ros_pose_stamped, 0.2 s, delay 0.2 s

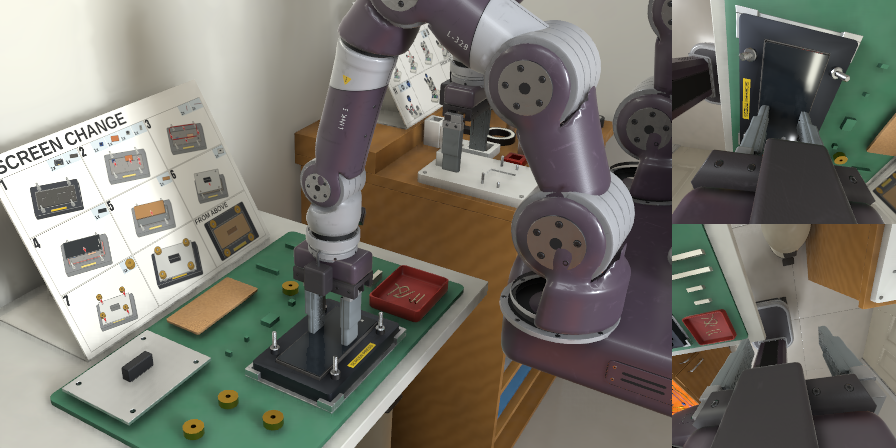R 345 -187 177, 0 0 -100, 0 -100 0, 94. L 358 191 48, 0 0 -100, 100 1 0, 42. Base. Camera -127 947 682, 47 -75 -47, -84 -54 1
right_pose: {position: {x: 0.3454, y: -0.1873, z: 0.1765}, orientation: {x: 1.000, y: 0.000, z: -0.001, w: 0.000}}
right_gripper: {position: 0.0940}
left_pose: {position: {x: 0.3580, y: 0.1915, z: 0.0484}, orientation: {x: -0.704, y: -0.711, z: 0.001, w: 0.002}}
left_gripper: {position: 0.0424}
base: {forward: 0.0000, left: 0.0000, turn_left: 0.000}

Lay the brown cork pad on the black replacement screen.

right_pose: {position: {x: 0.3450, y: -0.1873, z: 0.1767}, orientation: {x: 1.000, y: 0.000, z: -0.001, w: 0.001}}
left_pose: {position: {x: 0.3961, y: 0.1898, z: 0.0667}, orientation: {x: -0.704, y: -0.711, z: 0.001, w: 0.002}}
